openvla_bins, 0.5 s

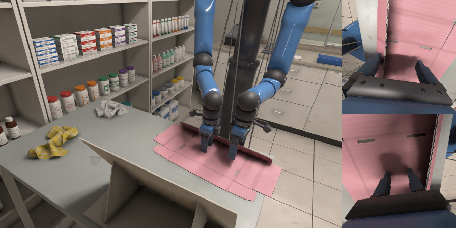R 156 142 979, -4 87 49, 51 -41 76, 47. L 270 145 910, -4 86 51, -57 39 -72, 94. Base. Camera 1439, 4 -87 -50

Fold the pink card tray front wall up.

128 128 128 128 128 128 127 128 129 128 128 129 129 241 128 128 128
